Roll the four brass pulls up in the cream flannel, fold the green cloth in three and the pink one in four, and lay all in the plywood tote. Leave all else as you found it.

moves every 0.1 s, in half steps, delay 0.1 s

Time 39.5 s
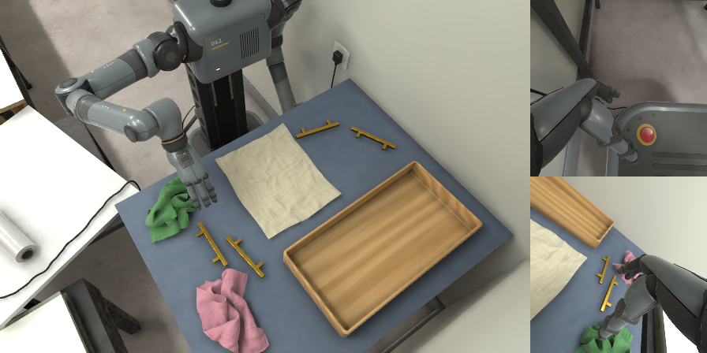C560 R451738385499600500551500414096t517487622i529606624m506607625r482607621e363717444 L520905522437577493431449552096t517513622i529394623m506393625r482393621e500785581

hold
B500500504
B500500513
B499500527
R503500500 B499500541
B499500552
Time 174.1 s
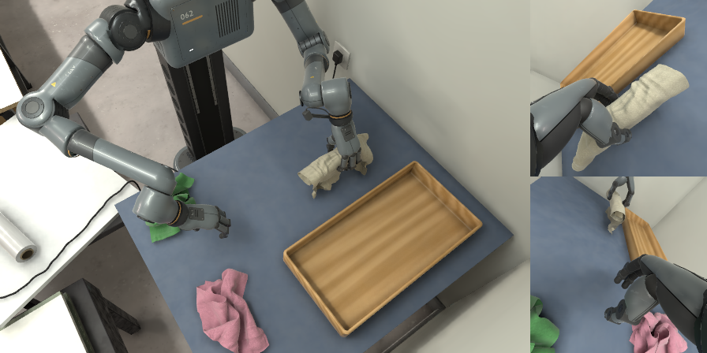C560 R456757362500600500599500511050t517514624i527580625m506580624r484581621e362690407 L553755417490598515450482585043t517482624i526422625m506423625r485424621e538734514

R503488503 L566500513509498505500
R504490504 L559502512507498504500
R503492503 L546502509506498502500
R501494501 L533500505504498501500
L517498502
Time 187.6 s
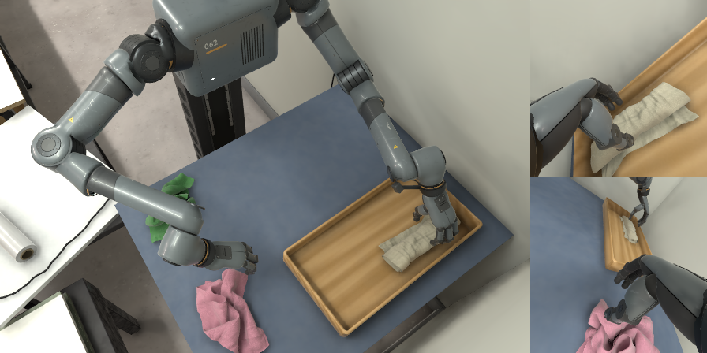C560 R474754335500600500599500511050t517514624i527580625m506580624r484581621e379689380 L607761363501600500448501585058t517490624i527416625m506415625r484416621e562723468

L476474527t499500500r500501500
L476476527m500501500r500501500
L477482525r500501500
L480488522
L485492516500502500500
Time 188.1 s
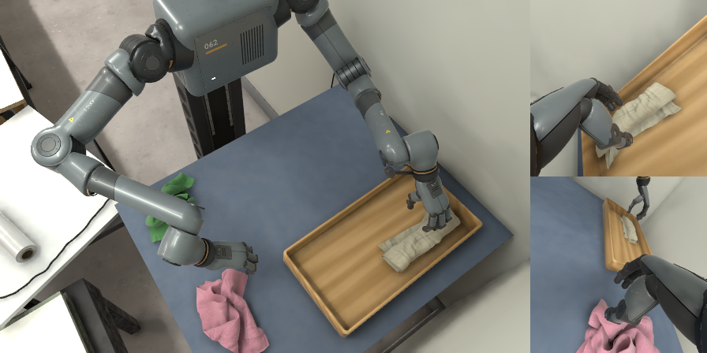C560 R474754335500600500599500511050t517514624i527580625m506580624r484581621e379689380 L601755370500600500449500586055t516489624i527417625m506417625r484417621e562727475

L493496507
L499498501
hold
hold
R500496500 L500496500
R500486500e500486500 L500486500e503484503
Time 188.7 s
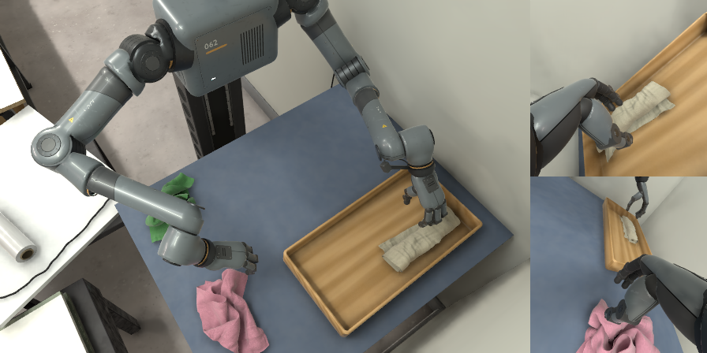C560 R474754335500600500599500511050t517514624i527580625m506580624r484581621e379689380 L600754371500600500449500586055t516489624i527417625m506417625r484417621e562727476

R500470500e500470500 L500470500e503468503
R500458500e500460500 L499458501e500460500
R499448501e497454500 L499450501e501458499
R499452501e497456500 L500452500e501458499
R500458500e500460500 L500458500e500460500
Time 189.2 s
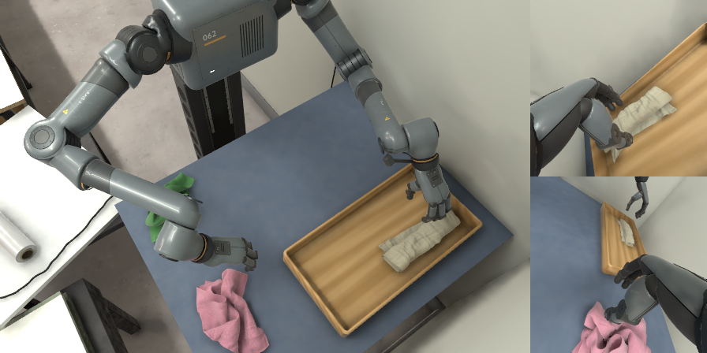C560 R474743335500600500599500511050t517514624i527580625m506580624r484581621e379678380 L600743371500600500450500586055t516489624i527417625m506417625r484417621e562716476

R501462501e500462500 L500462500e500460500
R501460501e500460500 L500460500e500460500
R500460500e500460500 L500460500e500460500
R500460500e500460500 L500460500e500460500
R500462500e500462500 L500462500e499462501
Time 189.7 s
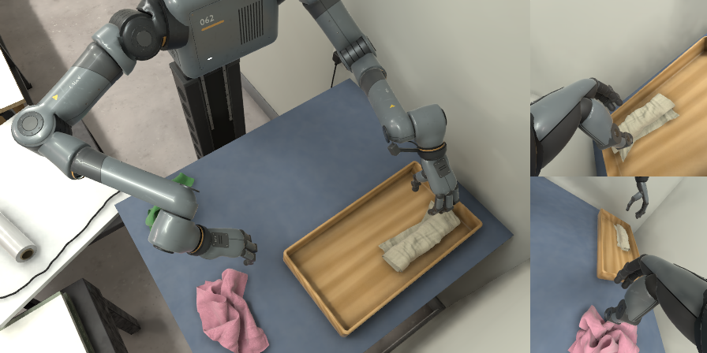C560 R474732335500600500599500511050t517514624i527580625m506580624r484581621e379667380 L600732371500600500450500586055t516489624i527417625m506417625r484417621e562705476

R500468500e500464500 L500468500e499464501
R500480500e501472501 L500480500e497470503
hold
hold
hold
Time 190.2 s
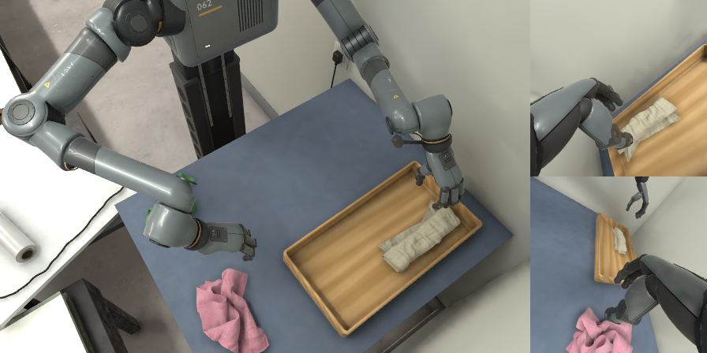C560 R474726335500600500599500511050t517514624i527580625m506580624r484581621e379662380 L600726371500600500449500586055t516489624i527417625m506417625r484417621e562699476

L500498500
hold
R496500502500502500500 L500498503499500501500
R492504503500508500500 L496498507497500503500
R485508505500516500500 L491500510498500506500
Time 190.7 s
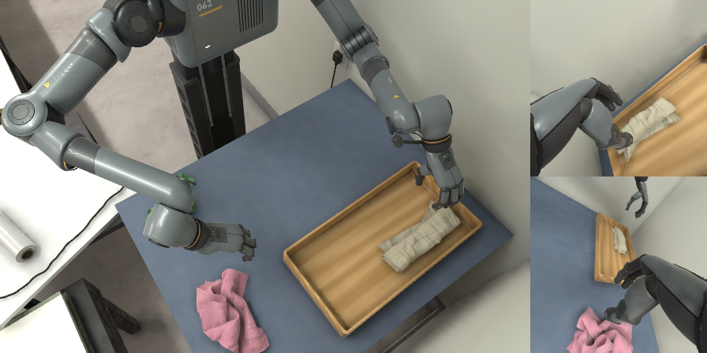C560 R473727335500600500600500510050t517514624i527580625m506580624r484581621e379661380 L599726372500600500450500586055t516489624i527417625m506417625r484417621e562699476

R476512508500524500500 L487500515496502507500
R471514512500528500500 L484498518495502509500
R471514512500530500500 L484500521495502512500
R469516510500530500500t500501500m500499500r500499500 L483500519495502512500t500501500i500499500
R469518510500530500500 L483500519494502510500
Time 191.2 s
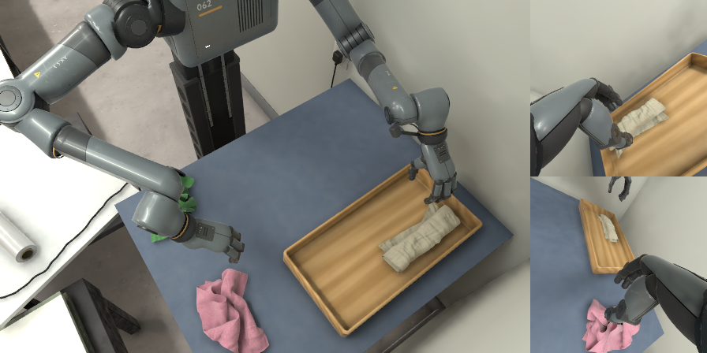C560 R466731338500600500598500482050t517514624i527580625m506580624r484580621e371655386 L595726376490599495451500587056t516489624i527417625m506417625r484417621e560703482

R472516510500530500500 L483500519495502509500m500499500r500499500
R474516511500528500500 L483500519496502510500
R471516512500528500500i500499500 L480502520495502512500
R471516512500530500500 L480502520494502510500
R471518512500530500500 L480500520494502510500t500501500
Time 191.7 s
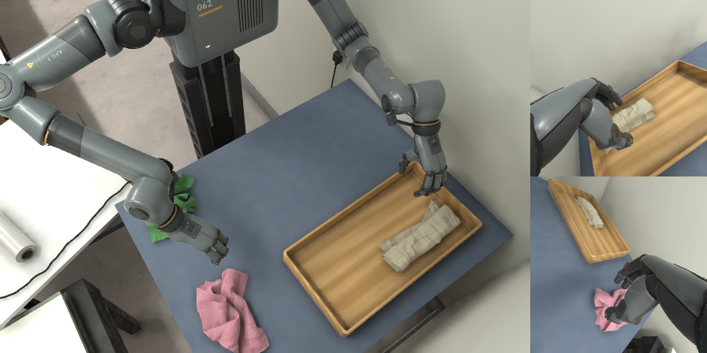C560 R458735341500600500590500456048t517514624i526579625m506579624r484580621e365652393 L589727382481598490453500588057t516490624i527416625m506416625r484416621e557706489

R472518513500530500500 L480500520496502510500
R472516513500530500500t500501500r500499499 L480500520496502510500
R472516510500530500500 L480502520495502512500
R472516510500530500500r500499500 L477502520494502510500i500499500m500499500r500499500
R471518512500530500500 L477502520495502509500
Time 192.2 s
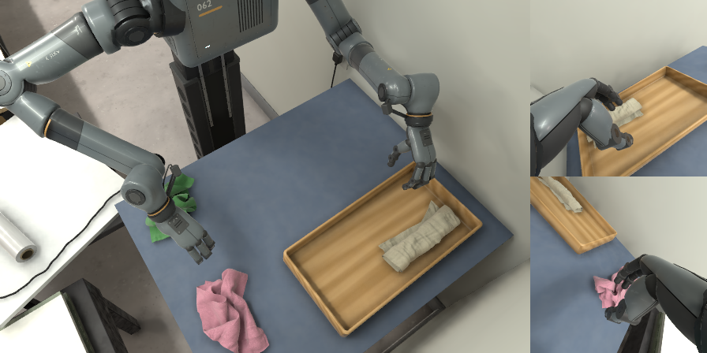C560 R451740344500600500575500434048t517515624i526579625m506579624r485579621e361658401 L583727386472595486454500589058t516490624i527416625m506416625r484416621e554708494

R472516513500530500500i500499500m500499500 L479502521496502510500t500501500
R474516511500530500500 L477502520495502512500
R474518511500528500500 L477502520495504512500i500499500m500499500r500499500
R472518513499530501500 L479502521495504512500
R472516513499530501500 L477502520494504513500t501501500i500499500m500499500r500499500
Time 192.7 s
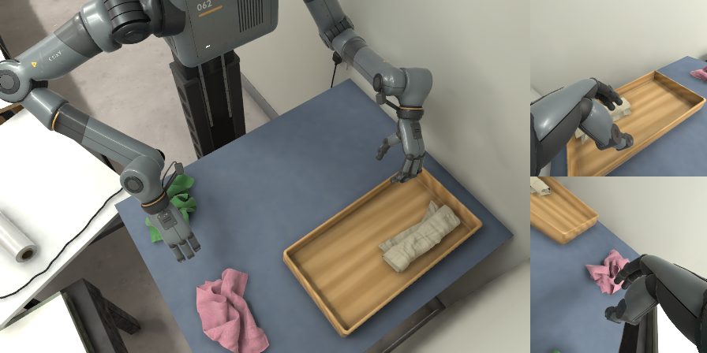C560 R442745347500600500551500414047t517515624i526578625m506578624r485579621e357671417 L576727392461590481457500590059t516491624i527415625m506415625r484415621e549710502

R471516514500528500500 L477504520495504514500i500499500
R470518516500528500500 L477504520495504514500t500502500i500499500m500499500r500499500
R470518516499530501500e504526544 L476504518494504516500i500499500
R470516516499530501500t500501500m500499500r500499500 L474504517494504516500t500502500i500499500m500499500r500499500
R468516517500530500500 L474506517495506514500i500499500m500499500r500499500
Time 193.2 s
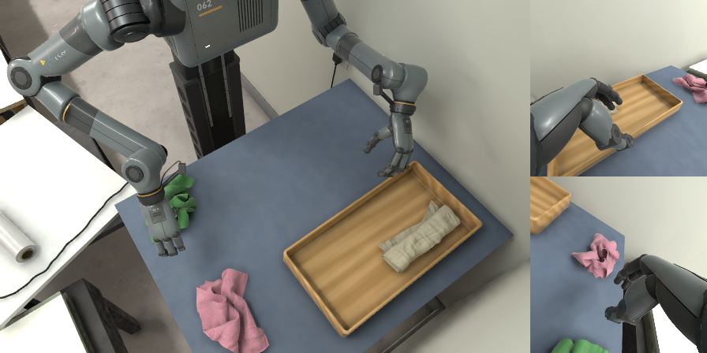C560 R433750352500600499524499403046t517515624i526578625m506578624r485578621e358679429 L568728397448583478460500592062t517493624i527414625m506414625r484414621e544712507

R468516517500530500500 L474506517495506514500i500498500m500498500r500498500
R468516517499528501500 L473506519494504516500t500501500i500499500
R470518516499528501500 L473506519494504516500t500501500i500499500
R471518517500530500500 L473506519494506516500i500499500
R474518514499530499500i500499500 L471508520495506514500t500502500m500499500r500499500
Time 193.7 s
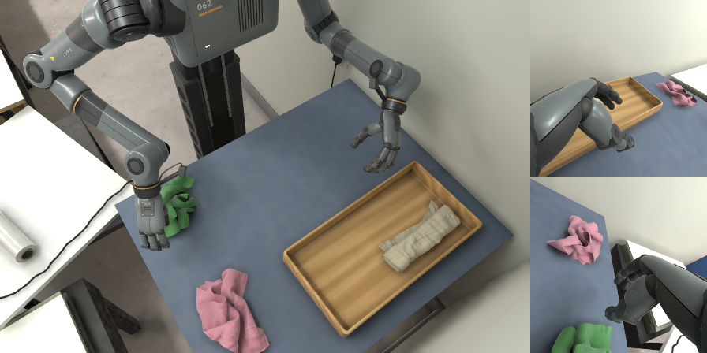C560 R425754357500600498496498400045t517516624i526578625m506577624r485578621e361685442 L560730402436573476465500594065t517494624i527412625m506412625r484412621e539713512

R475518513497528500500 L471510520495504514500i500499500
R477518514499530501500e518520524 L469510520494504516500i500499500m500499500r500499500
R479518511500530500500 L467508522494506516500i500499500m500499500r500499500
R482520508500528500500 L467510522494506516500t500501500i500499500m500499500r500499500
R486520506500528500500 L469512523495504517500i500499500m500499500r500499500
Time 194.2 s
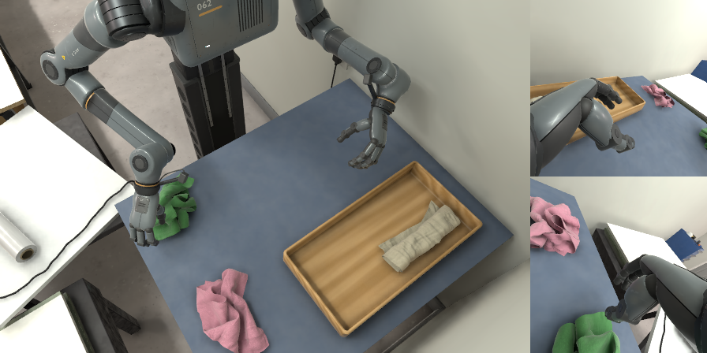C560 R418759360499600497468497405045t517516624i526577625m506577624r485578621e367691449 L551732408425561476470500595068t517496624i527411625m506411625r484411621e532713517

R489520506500526500500 L467514525494506519500
R490522505500518500500 L465516528493508523500
R495522503500514500500 L465520528495508527500
R495522503500512500500 L466520529494506524500e471502506
R496518502500510500500 L470518524496506520500
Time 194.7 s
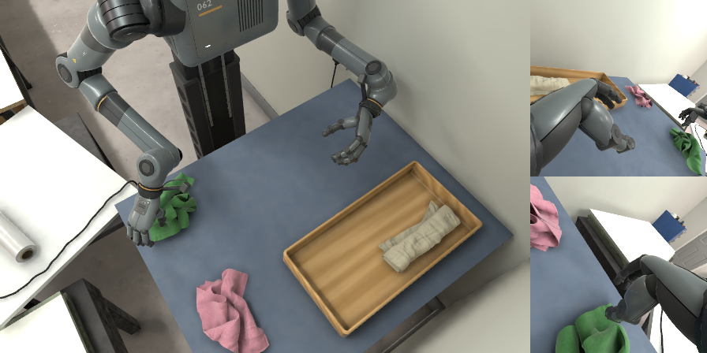C560 R416765361499600497452497413045t517516624i526577625m506577624r485578621e372696452 L541736415412542477475500597069t517496624i527411625m506410625r484410621e524713521

R497514500500508500500 L476516518497504516500
R499510499 L487510512498504511500
L495504506
hold
R500498500
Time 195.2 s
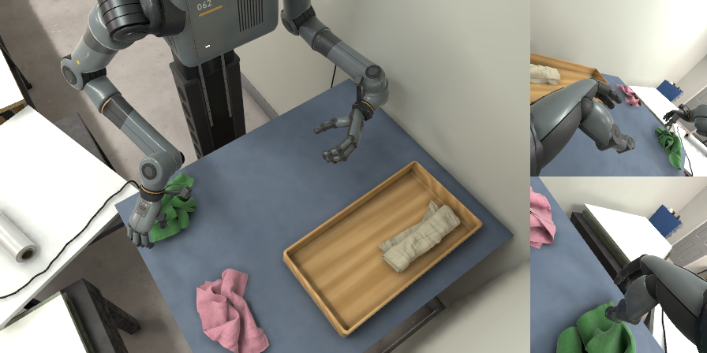C560 R415767361499600497448497414045t517516624i526577625m506577624r485578621e374698452 L537738418408534479478500598069t517496624i527411625m506410625r484410621e522713522

hold
hold
R493502505501508501500t500501500r500499500
R488506508501514501500
R484512509499520501500t500504500i500497500m500499500e510508506
R481518510499526501500t500501500i500499500r500499500
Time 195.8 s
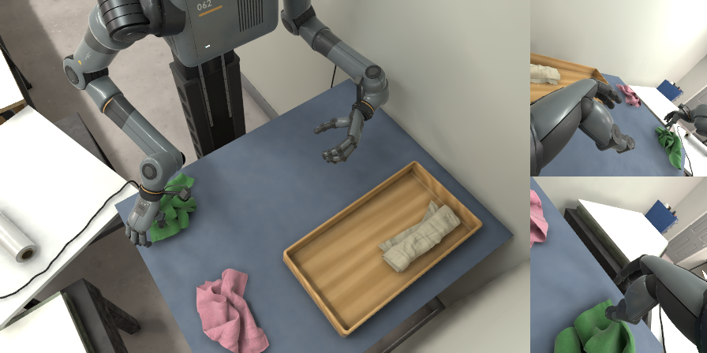C560 R413769362498600497440496420043t517517624i526577625m506577624r485577621e375699453 L537738418408534479478500598069t517496624i527411625m506410625r484410621e522713522

R485524508500526500500t500504500i500498500m500499500
R492526506500522500500t499499500i500501500
R496530504501512501500
R499530501
R500526500t500499500
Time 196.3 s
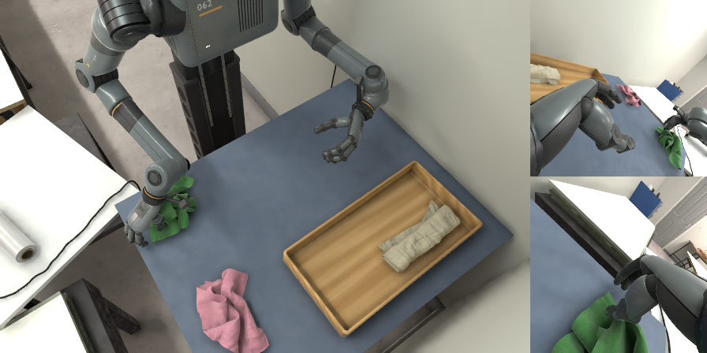C560 R410776364497600498429496430042t517518624i526576625m506576624r485576621e381703453 L537738418408534479478500598069t517496624i527411625m506410625r484410621e522713522

R500520500
R500512500
hold
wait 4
R500504500
R500506500
